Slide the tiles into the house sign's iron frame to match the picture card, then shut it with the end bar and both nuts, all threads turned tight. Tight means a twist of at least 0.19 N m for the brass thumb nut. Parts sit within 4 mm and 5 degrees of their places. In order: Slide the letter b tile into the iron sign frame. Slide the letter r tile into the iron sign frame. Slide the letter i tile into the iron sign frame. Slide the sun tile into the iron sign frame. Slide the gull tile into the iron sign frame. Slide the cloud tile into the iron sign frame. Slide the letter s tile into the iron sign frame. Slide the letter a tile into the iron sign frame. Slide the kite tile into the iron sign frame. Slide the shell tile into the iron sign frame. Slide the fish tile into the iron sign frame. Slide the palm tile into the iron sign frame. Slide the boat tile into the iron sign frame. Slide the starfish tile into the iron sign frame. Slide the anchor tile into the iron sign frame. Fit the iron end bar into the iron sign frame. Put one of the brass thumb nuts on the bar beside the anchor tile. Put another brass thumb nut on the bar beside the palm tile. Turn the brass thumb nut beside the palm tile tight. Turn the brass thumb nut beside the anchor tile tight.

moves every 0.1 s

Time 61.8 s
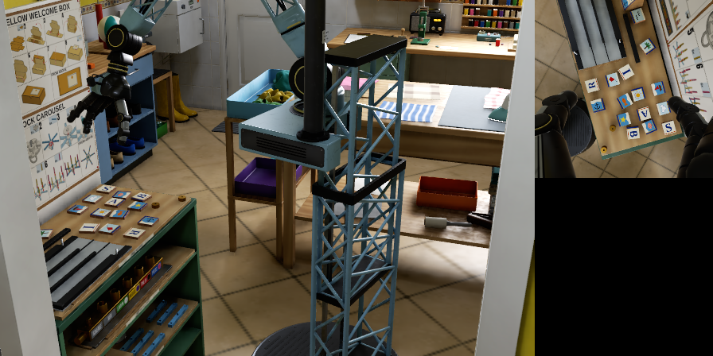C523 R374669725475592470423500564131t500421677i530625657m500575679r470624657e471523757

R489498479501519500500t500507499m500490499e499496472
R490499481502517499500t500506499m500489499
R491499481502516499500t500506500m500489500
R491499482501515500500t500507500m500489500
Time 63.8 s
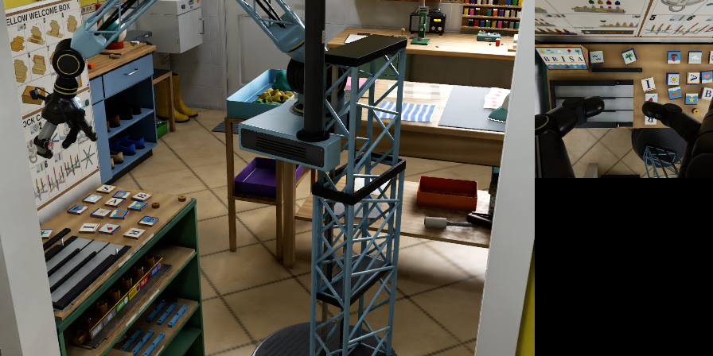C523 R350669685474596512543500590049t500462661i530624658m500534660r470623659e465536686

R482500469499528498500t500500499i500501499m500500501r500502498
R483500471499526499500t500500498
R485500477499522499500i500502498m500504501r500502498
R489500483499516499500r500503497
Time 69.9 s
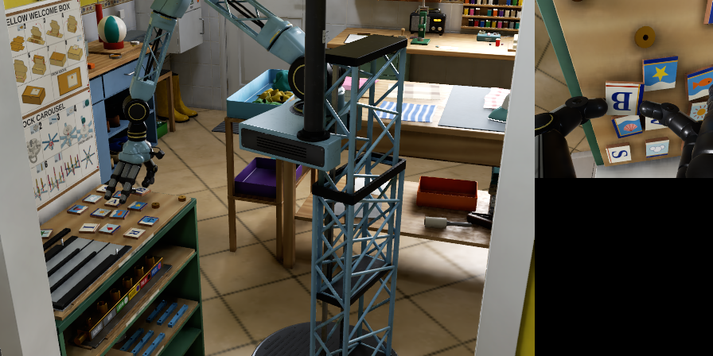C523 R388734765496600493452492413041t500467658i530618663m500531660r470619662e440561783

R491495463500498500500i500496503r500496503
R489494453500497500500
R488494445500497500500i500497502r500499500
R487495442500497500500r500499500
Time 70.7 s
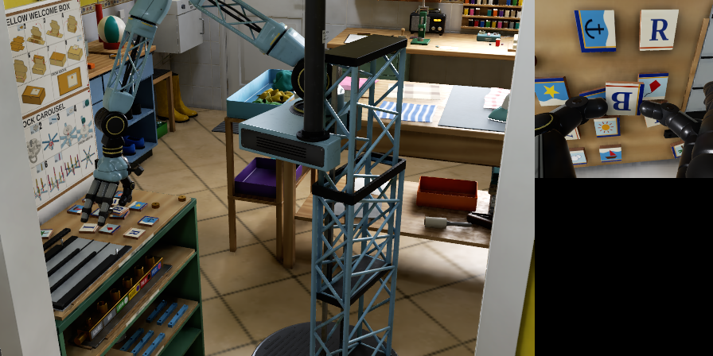C523 R377731719497600493460493409041t500467658i530613666m500531660r470613666e430561753

R487499440499496500500
R487500442500496501500
R488501444500497501500
R489501448500497500500e492512472
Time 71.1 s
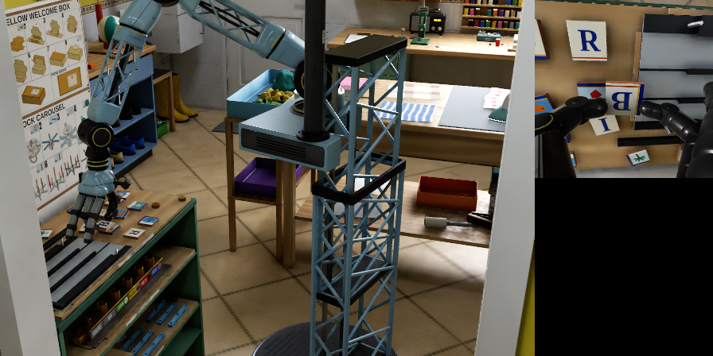C523 R372731694497600493465493407041t500467658i530613666m500531660r470613666e426564738

R491501460
R494501472499498501500
R497500485499499501500
hold
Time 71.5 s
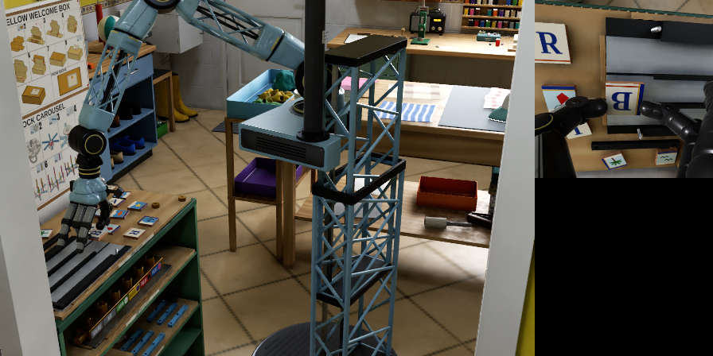C523 R370732684497600493467492406041t500467658i530613666m500531660r470613666e424568731

hold
hold
hold
hold
R499508500501500503500m500498499
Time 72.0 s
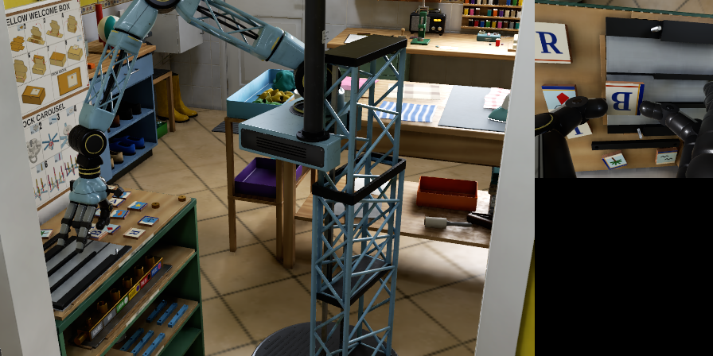C523 R370732684497600492467492406041t500467658i530613666m500531660r470613666e424568731

R499515499502501506500i500501499r500501499
R500516498502501506500i500502499r500502499
R501512499502500504500
R501508501i500502499r500502499
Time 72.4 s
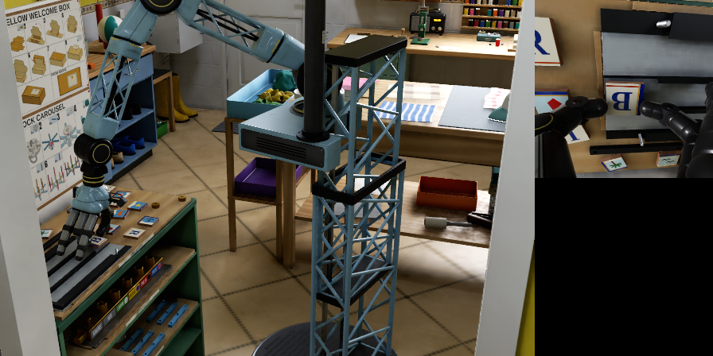C523 R369738684490599495466492406041t500467658i530615665m500531660r470615665e424569722

R500505500i500501499r500502499
R500503500500500501500i500501499
Rr500501499
R502500500i500501499r500503498
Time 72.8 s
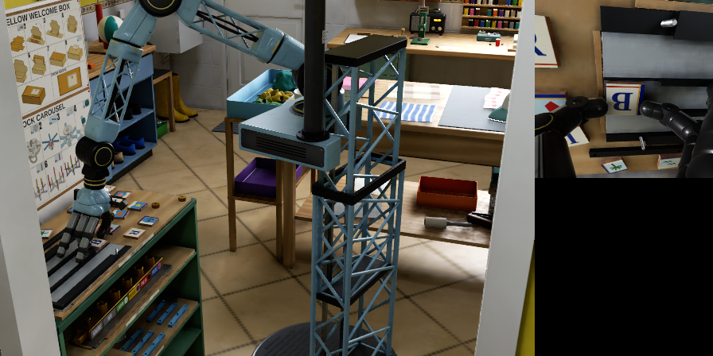C523 R369739684489599495467492406041t500467658i530616664m500532660r470617664e423569720

R503500500500500499500i500501499
R502501500499500496500r500501499
R499502500498500492500t500501500m500498500
R498502500498500493500m500499500
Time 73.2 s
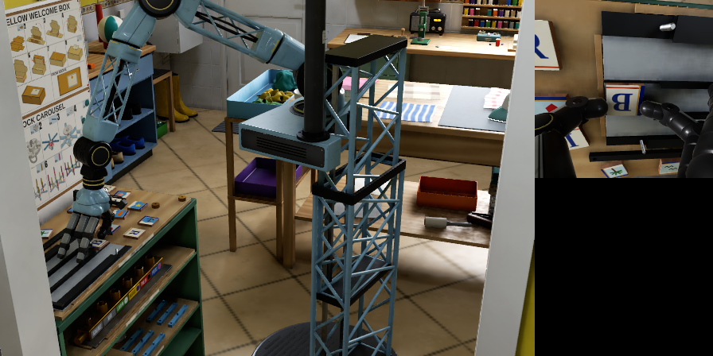C523 R370739684495600494466493406041t500467658i530617663m500532660r470618663e422572726

Rt500499500i500499501m500501500
R501500498499500500500
Rt500498500m500502500
Rt500498500
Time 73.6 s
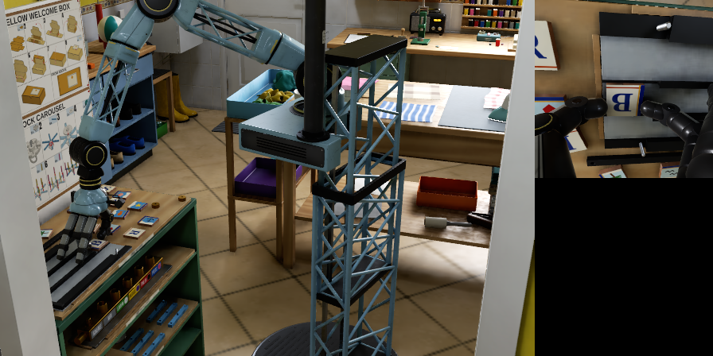C523 R370740683497600493466492406043t500466658i530617663m500533661r470618663e421574728

Rt500497500m500503501
Rm500502500
R500499498499500500500
R500497492497499501500
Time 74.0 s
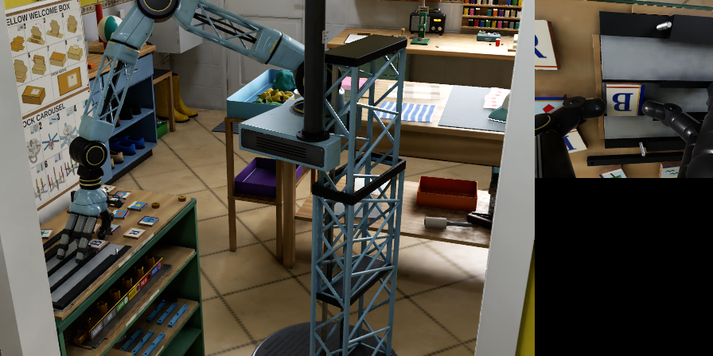C523 R370740683497600492466492406048t500464658i530616664m500535661r470618663e421574729

R499496484495499502500i500502498r500502498
R494497475i500504497r500504497
R489499468
R487500462i500503498
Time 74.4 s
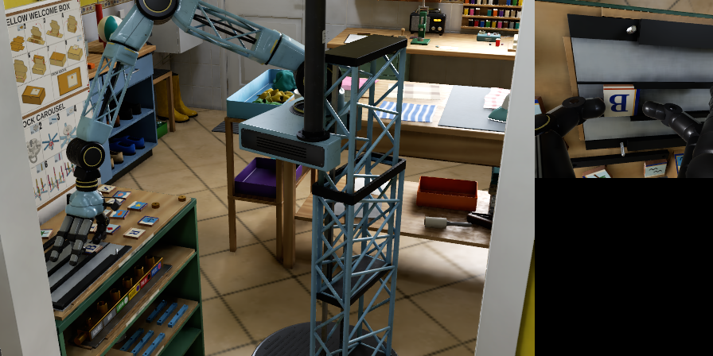C523 R367739673495599488467487407048t500463658i530620661m500535661r470621660e420575727

R488499464
R491499472
R493499482
R497500491
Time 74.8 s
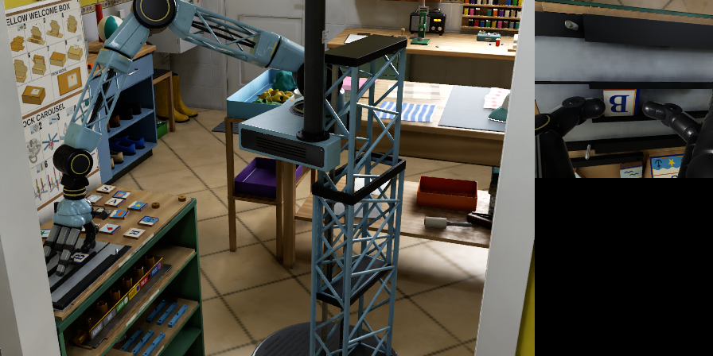C523 R363738661496599488467487406048t500463658i530621660m500535661r470622660e419579719

hold
R500500500
Ri500501499r500500499
R500498500i500502498r500502498
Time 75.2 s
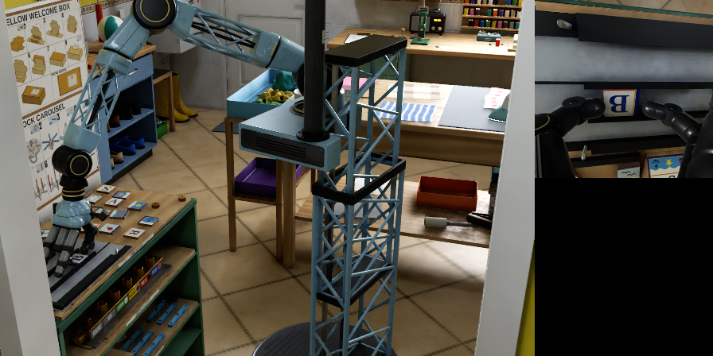C523 R362739660495599488467487407048t500463658i530621660m500535661r470621660e419580719

R500494500
R500489500i500502498
R500485501i500502498
R501483502500503500500
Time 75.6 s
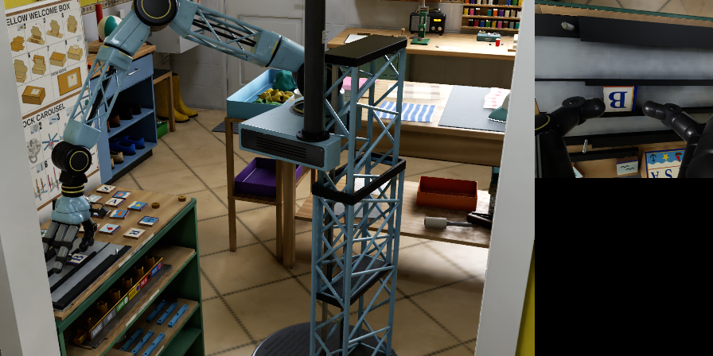C523 R362735660495599488467487407048t500463658i530623658m500535661r470624658e420577719

R504489505500510500500r500501499
R509495509501520499500i500501499
R512498514501531499500
R516499518501540499500
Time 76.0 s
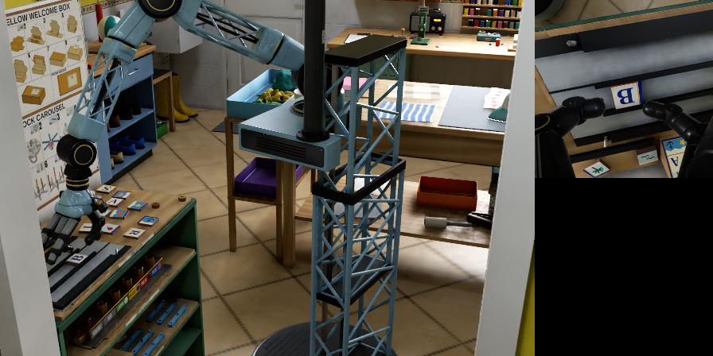C523 R365732664493599490442488419048t500463658i530624657m500535661r470625657e424570715

R517498521501546500500
R518498522501548499500
R518499522501549499500
R518499523501549499500
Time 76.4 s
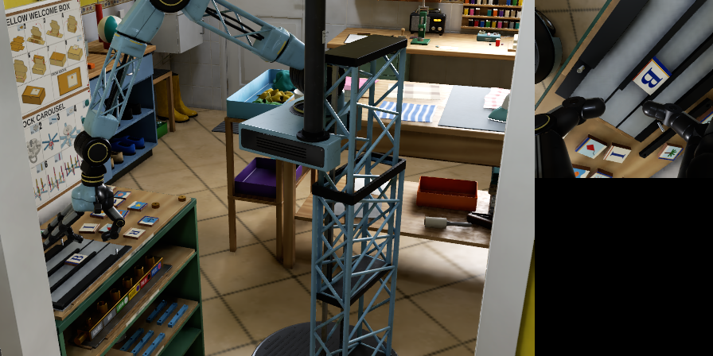C523 R373731673490599497403489476048t500463658i530624657m500535661r470625657e432562701

R518499522501549499500
R517500522500549499500
R518501522500549498500
R518501523500548498500
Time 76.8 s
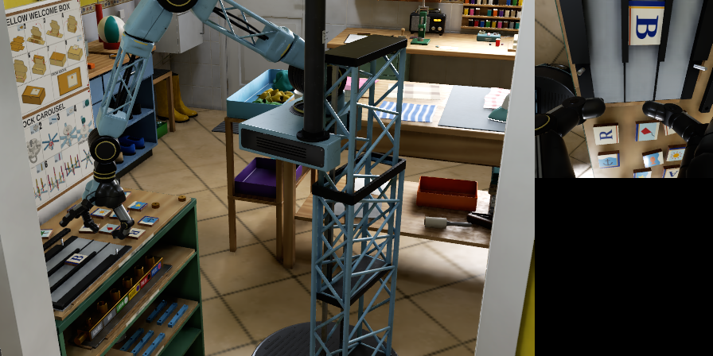C523 R380731683492600503412491547048t500463658i530624657m500535661r470625657e438559691

R517501522500548499500
R518501522500549499500
R517501522499549499500
R517502522499547499500
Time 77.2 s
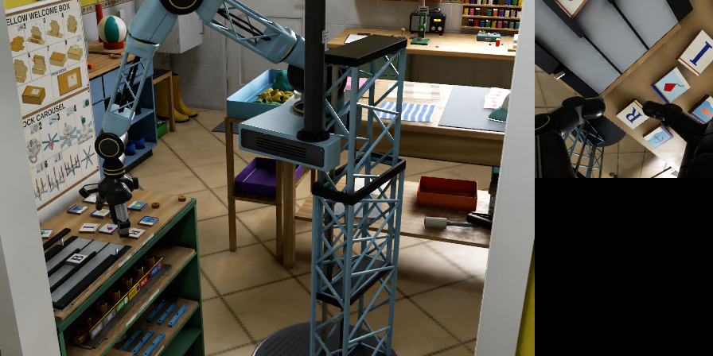C523 R388732692497600506466493594048t500463658i530624657m500535661r470625657e441559686

R516502522499545500500
R515502519499541500500
R512502515500532500500
R508502511500521500500
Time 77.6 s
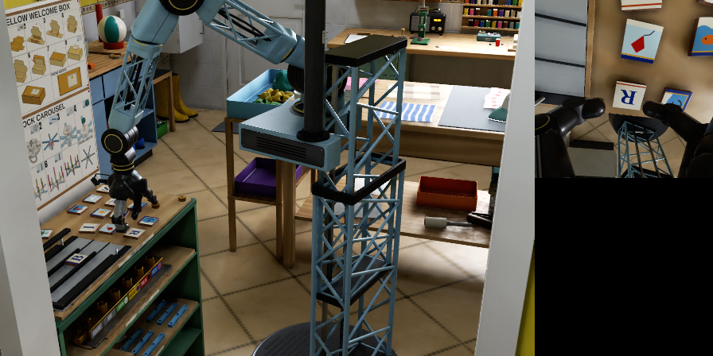C523 R394732701501600505526495597048t500463658i530624657m500535661r470625657e442559684

R504501505500510500500
hold
hold
hold
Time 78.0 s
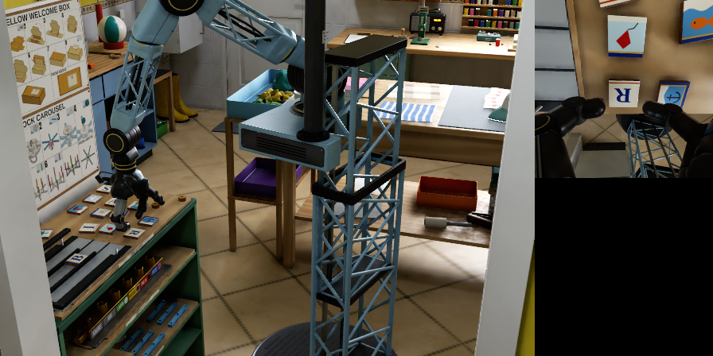C523 R395733702501600505534495594048t500463658i530624657m500535661r470625657e442559684

R501507500500499499500
R502514500
R501517500500499500500
R500514499
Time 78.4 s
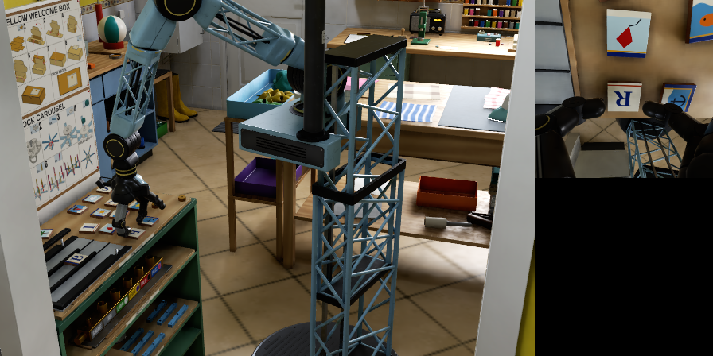C523 R395737702502600505533494594048t500463658i530624657m500535661r470625657e439563684

R501510500
R501507500t500501500m500498499
R500504500t500504500m500495499
hold
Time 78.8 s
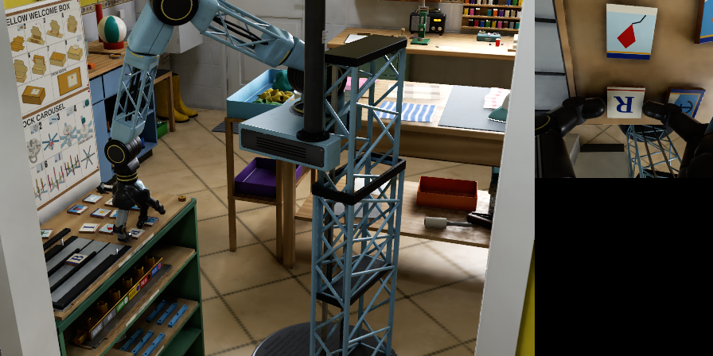C523 R395741702502600505533495594046t500464658i530624657m500534660r470625657e437565685

Rm500495500
Rt500504500m500495500
Rt500502500i500500501m500499500r500499501
R500499500i500497503m500498499r500496503
R500496501i500495504r500494505
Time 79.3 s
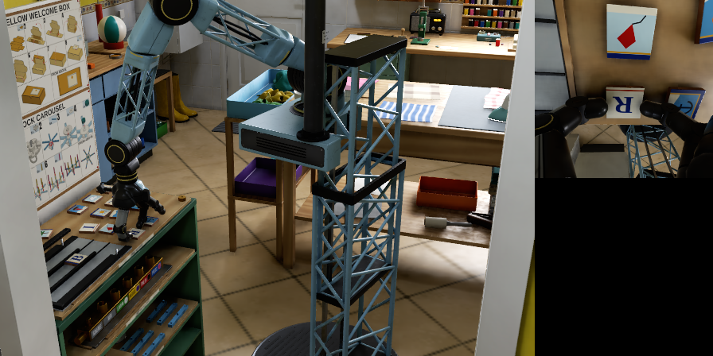C523 R395741702502600505533495594041t500467658i530624657m500531661r470624658e437565685

R500491501i500494505r500494505
R501485500i500495504
R500482499500499500500
R498487498500491500500i500498502r500498502
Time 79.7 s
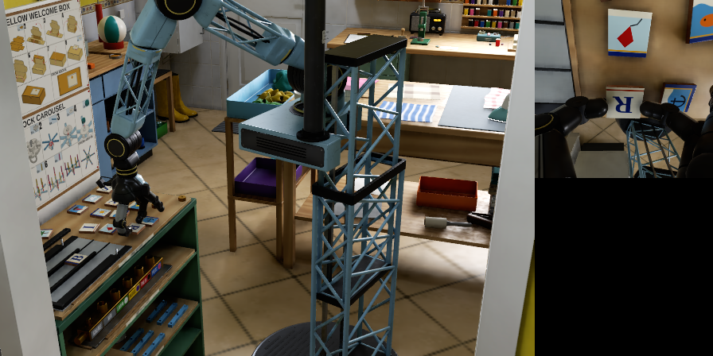C523 R395735702501600505532495594041t500467658i530618662m500531660r470618662e440561685

R495493497500482500500
R492496495500471500500
R490496492500462500500
R488496491500455500500
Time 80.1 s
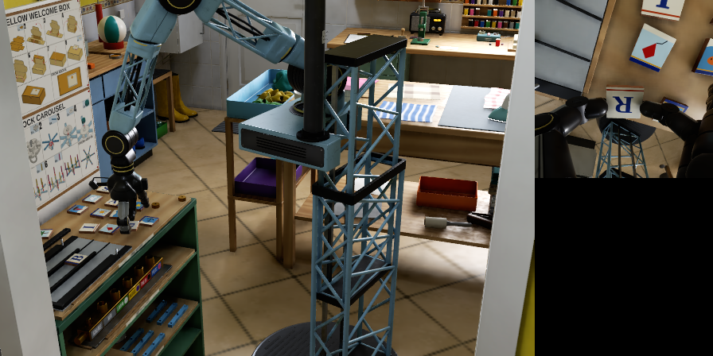C523 R392733699499600505493495600041t500467658i530617663m500531660r470617664e440559688

R487496491500452500500
R487496491500452500500
R487497490500452500500
R487498490500451500500
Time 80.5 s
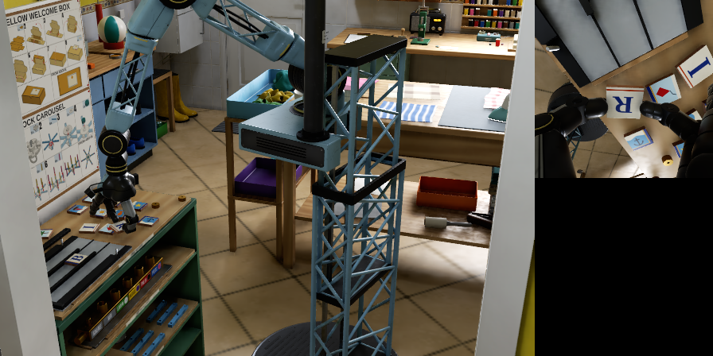C523 R386732695496600504429494570041t500467658i530617663m500531660r470617664e438558696

R487498491500451500500
R487498491500452500500
R488499491500452500500
R487500491500452500500
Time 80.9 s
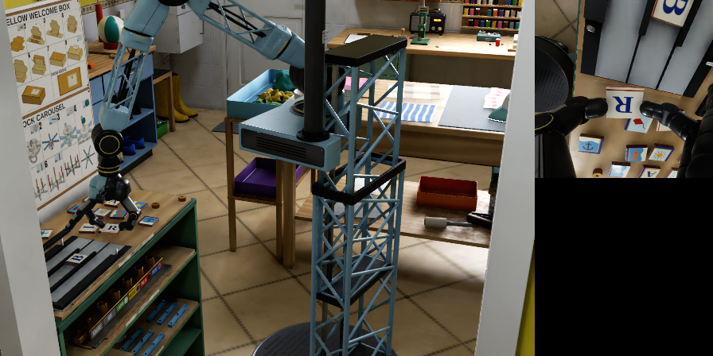C523 R381731691494600501400494505041t500467658i530617663m500531660r470617664e434558705

R486500491499452499500
R487500491499451499500
R487500491500452500500
R487501491500454500500
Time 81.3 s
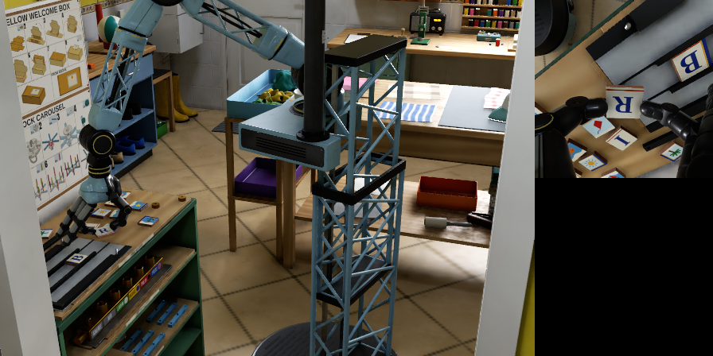C523 R375731687496600497422495437041t500467658i530617663m500531660r470617664e428562718

R488501491499458500500
R491502494499467500500
R494501496500477500500
R498501497500488500500
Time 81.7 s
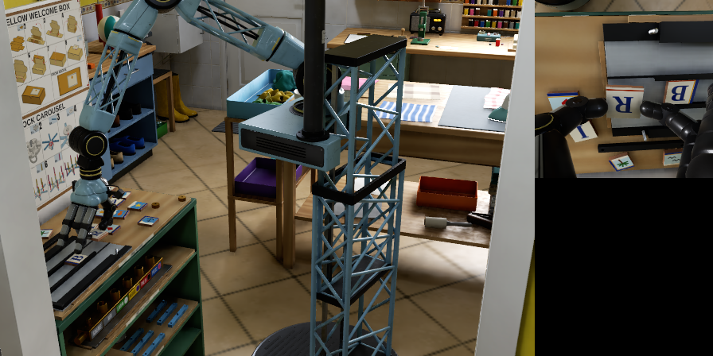C523 R371732684498600496463495407041t500467658i530617663m500531660r470617664e424567727

hold
R499499501499500500500
R500499500
hold
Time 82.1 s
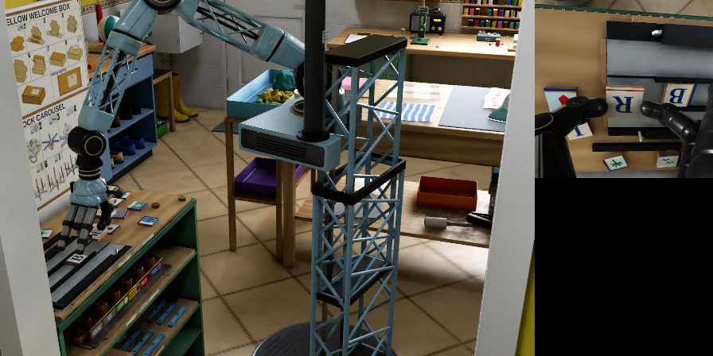C523 R371732684498600495466495406041t500467658i530617663m500531660r470617664e424568729

R501501499500500501500
R500506499501499503500
R500512498502499505500
R501514499502499505500r500500499
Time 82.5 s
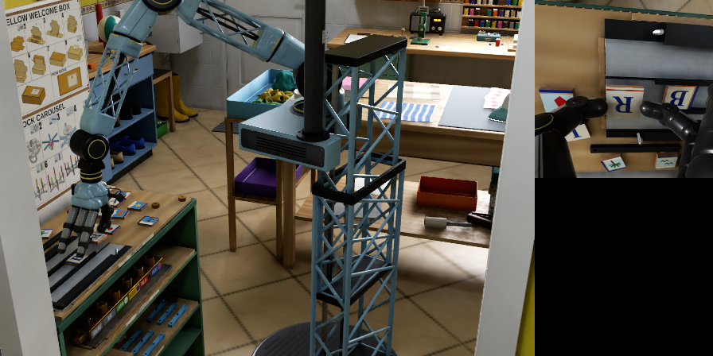C523 R370735683495600496467495406041t500467658i530617663m500531660r470617664e424568724

R501512500502500504500
R501508501501500503500r500501499
R501505500i500500499
hold
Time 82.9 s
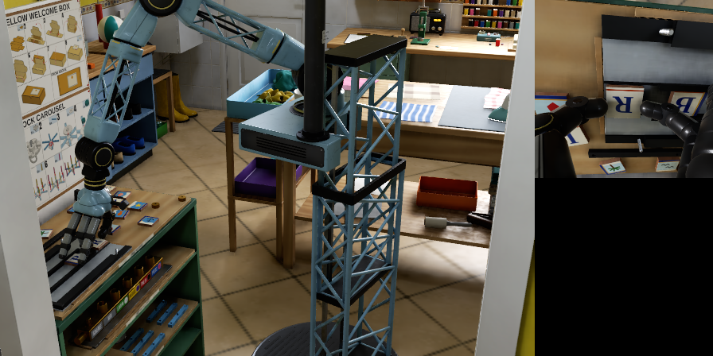C523 R371739683490600497468494405041t500467658i530617663m500531660r470617663e424569719

R501501501
R502501500
R503501499500500499500
R501501500499500496500
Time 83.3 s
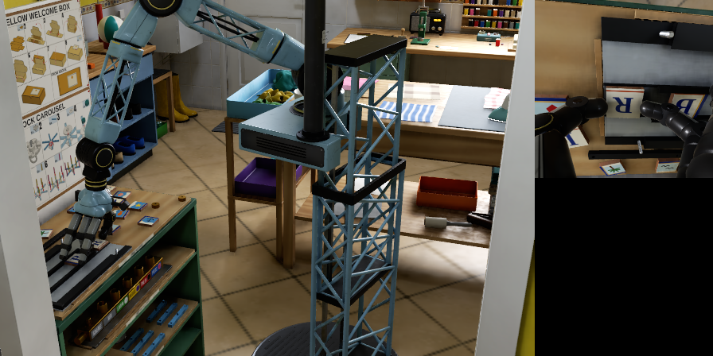C523 R371739683491600497468494405041t500467658i530618662m500531660r470618663e424569719

R499501501498500493500i500499501m500499499
R498501501498500494500t500501500i500500501m500499500
R499500499t500499500i500499500m500501500
Ri500499500
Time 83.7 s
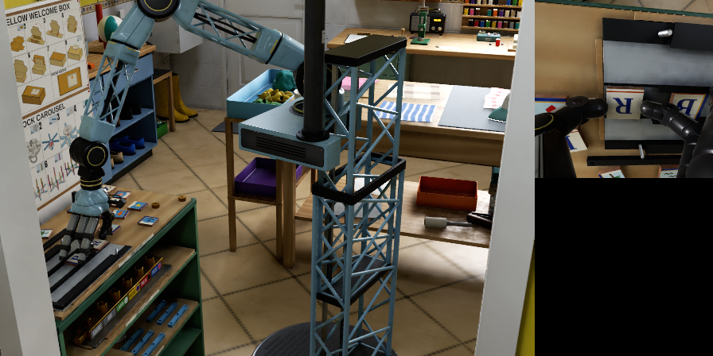C523 R371739683498600495468494406041t500467658i530618662m500532660r470618663e421573726

Rt500498500m500501500
Rt500498500i500501499m500502500
Rt500496500m500503501
Rt500497500m500503500
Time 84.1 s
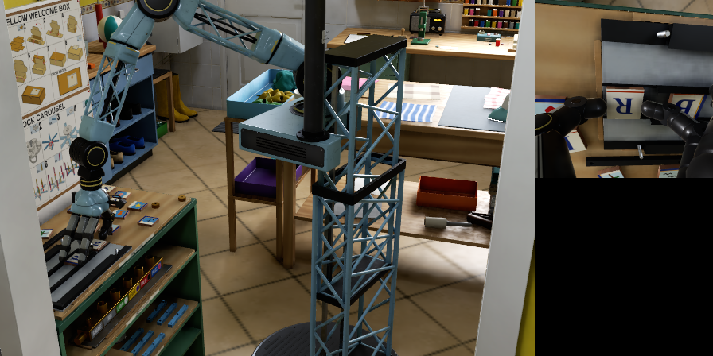C523 R371739682498600495468494406045t500465658i530618662m500533661r470618663e421573726

Rm500502500
R499499498498500500500
R496497493495501502500
R493496485493501502500i500502499r500502499
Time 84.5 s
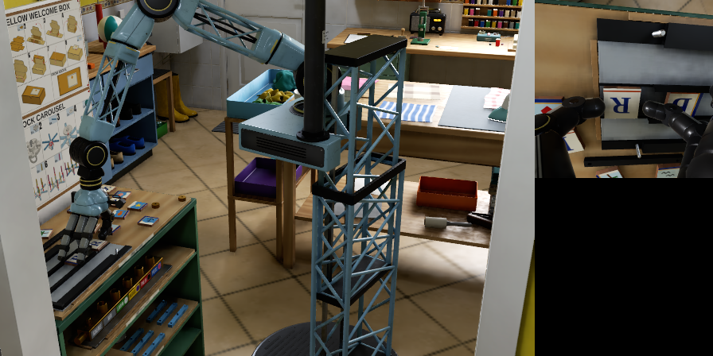C523 R370739681497600492467491406049t500463658i530618662m500535661r470618663e421573728

R491497474i500504498r500503497
R488500466r500503497
R486500461i500502498r500502498
R488500465500500501500r500502498
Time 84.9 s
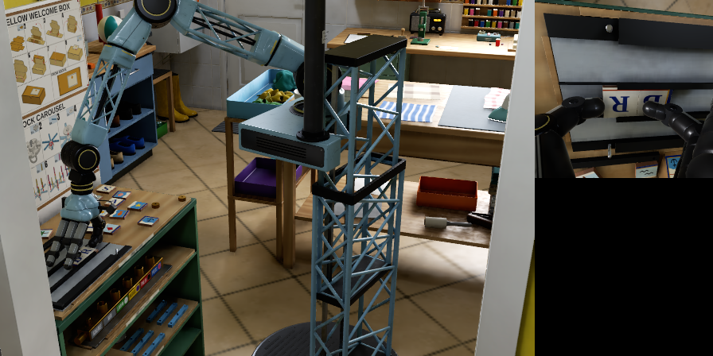C523 R365738668496599488467487407049t500463658i530622659m500535661r470617663e419577724

R491499474r500505496
R494499484r500502498
R498499492
Rr500503497
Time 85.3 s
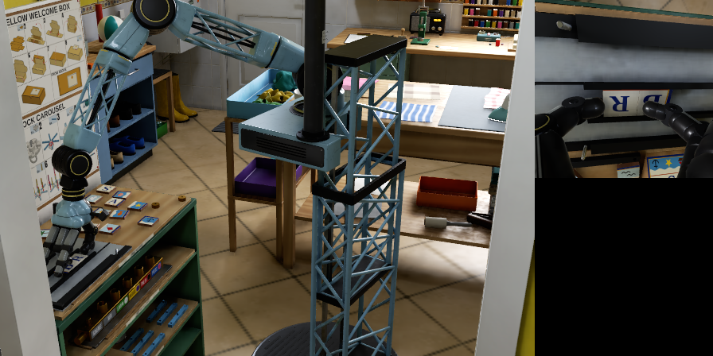C523 R363738660495599488467487407049t500463658i530622658m500535661r470619662e419580718

hold
R500500501
Ri500502499r500503498
Rm500499500
Rr500502498
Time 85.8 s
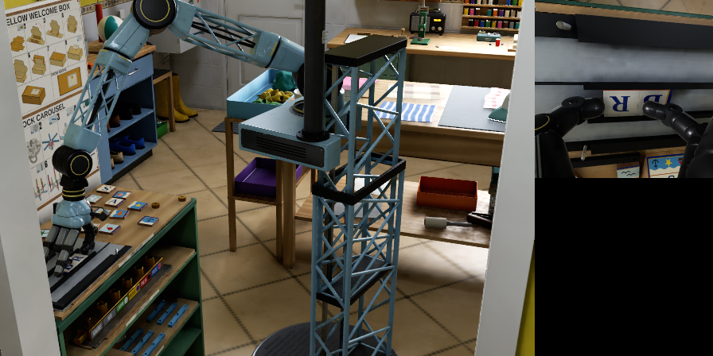C523 R363738660495599488467487407049t500463658i530624657m500535661r470624658e419579719

R500500501
hold
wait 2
R500495500
R500490500
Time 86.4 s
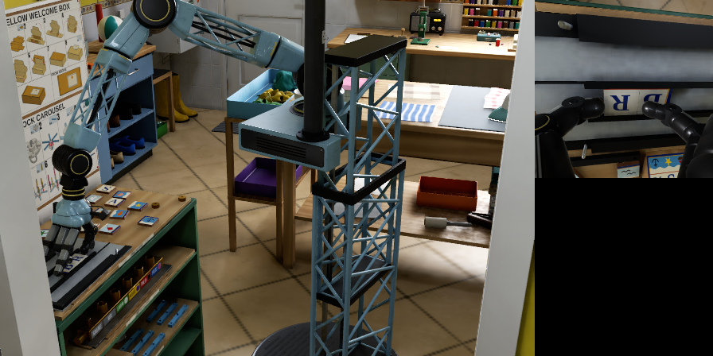C523 R363737660495599488467487407049t500463658i530624657m500535661r470624657e419579719

R500485500
R500483502e504490509
R500487513501498501500
R500494527502496502500
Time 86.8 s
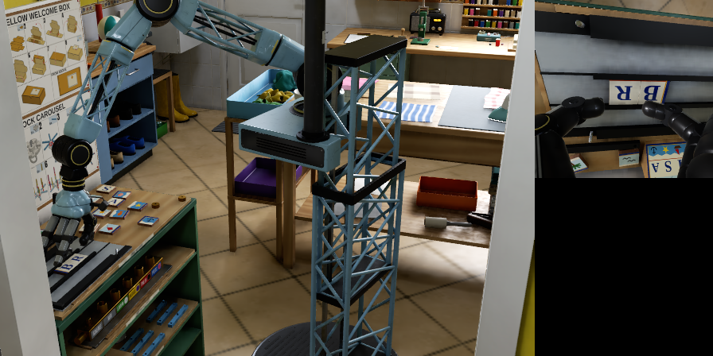C523 R363732664494599489469487406049t500463658i530624657m500535661r470624657e421575722

R499497542503494503500
R498498554504493504500
R498499560504492504500
R498500561504492505500
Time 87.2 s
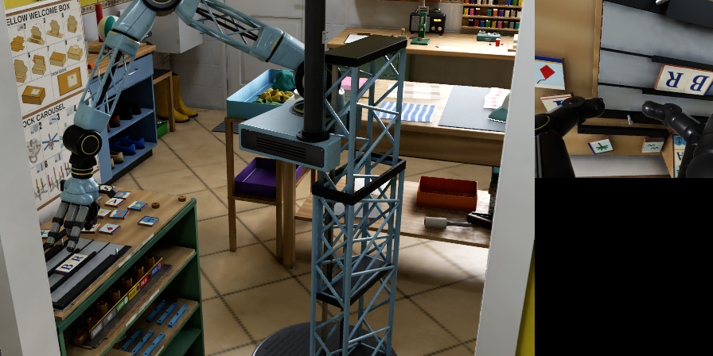C523 R361731686489599493480491402049t500463658i530624657m500535661r470624657e423569731

R498502561504492505500
R498502559504492505500
R498502549503494504500
R499503535502496503500
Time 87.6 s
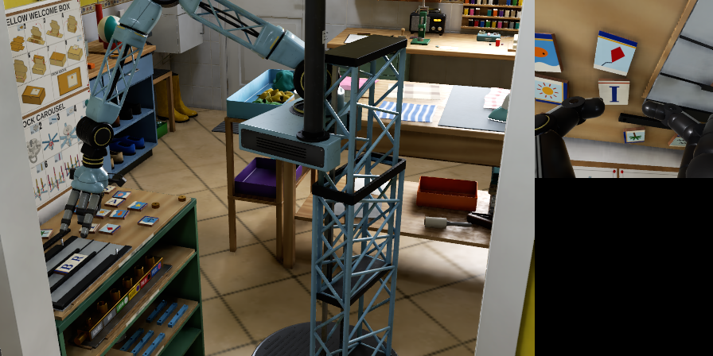C523 R360732709483598496491494401049t500463658i530624657m500535661r470624657e425566741

R500503518
R500501506501499501500
Ri500501499
hold
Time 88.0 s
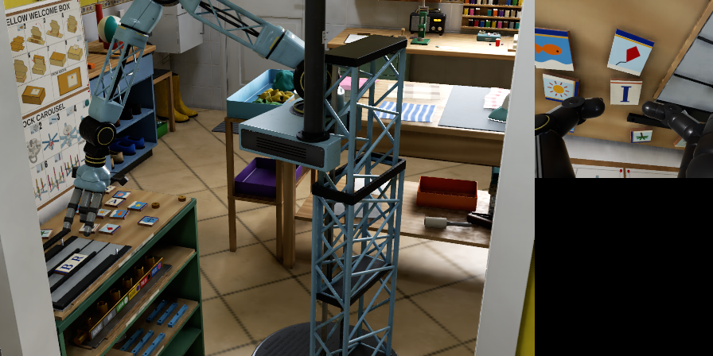C523 R360733712482598496492495400049t500463658i530624657m500534661r470624657e425565742

hold
hold
R500507498
R499514497500501500500
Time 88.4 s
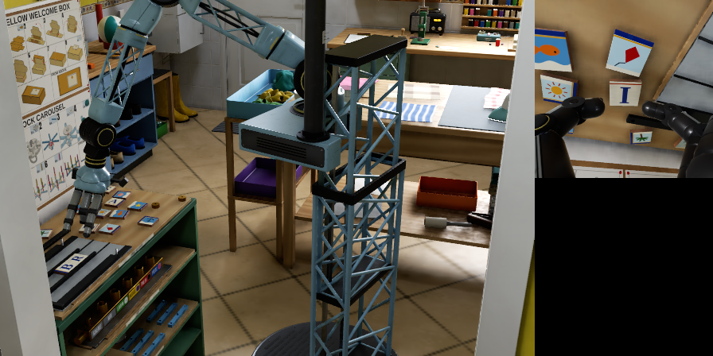C523 R360735711482598496492495400049t500463658i530625656m500534661r470624657e425566742

R499516498
R500514500
R501510500
R501508500
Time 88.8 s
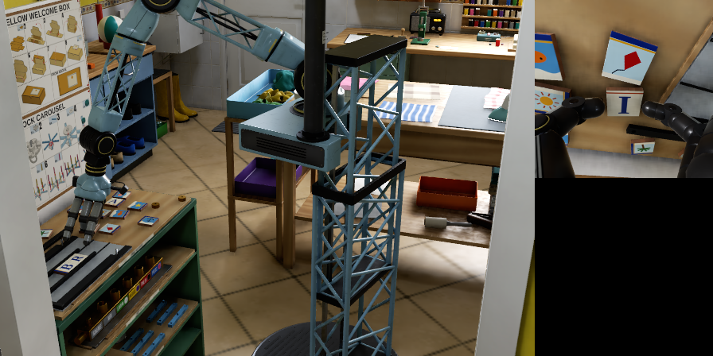C523 R360740711482598496491495401049t500463658i530625656m500534661r470624657e422570739

hold
hold
hold
Rt500502500m500499500
Rt500505500m500495500
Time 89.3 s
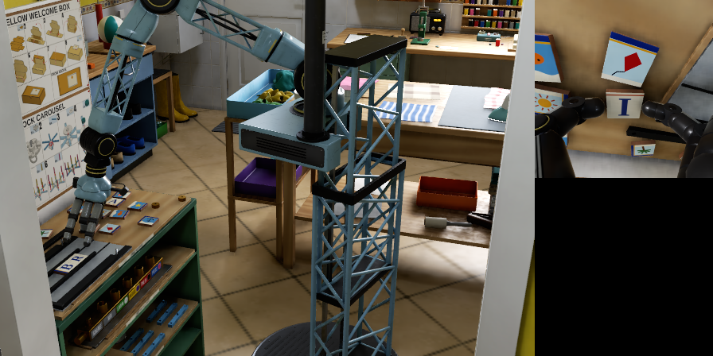C523 R360741711482598496491495401048t500463658i530625656m500534661r470624657e422571739

hold
hold
Rt500503499m500499499
Ri500499501m500497498r500499501
Rt500503499i500494505m500496498r500496504
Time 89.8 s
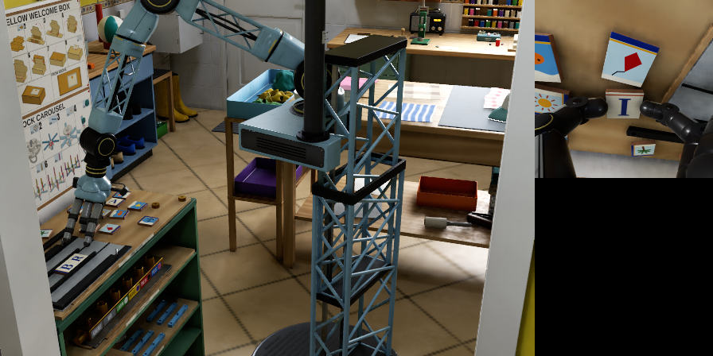C523 R360741711482598497491495401041t500467658i530625657m500531660r470624657e422571739

R500496500i500493506r500494505
R500491500i500493506m500496499r500493506
R500485500i500493505r500494505
R501482499i500495504r500495504
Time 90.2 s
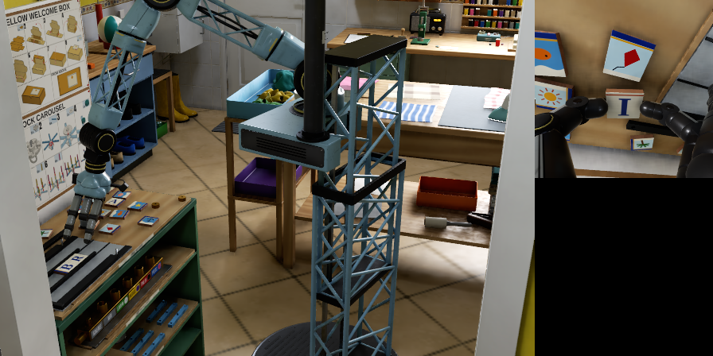C523 R360736711482598497491495401041t500467658i530616664m500531661r470617663e423568739

R504484491500502500500
R508489481500505500500
R514493468500508500500
R517494459500510500500
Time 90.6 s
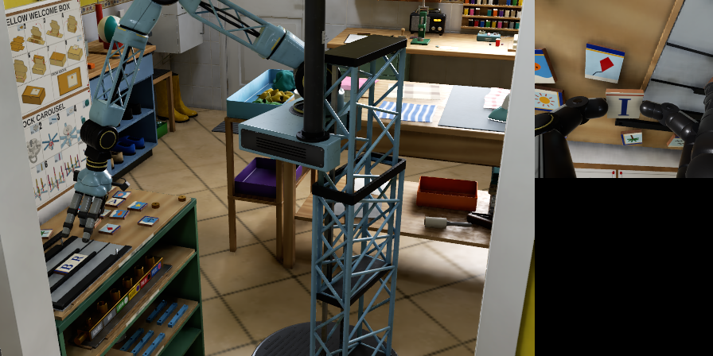C523 R364732701482598498483494402041t500467658i530614666m500531661r470614665e426563732

R519496455500511500500i500499501r500498501
R519498457501510500500
R516501465501508500500
R511502475500506500500i500501499
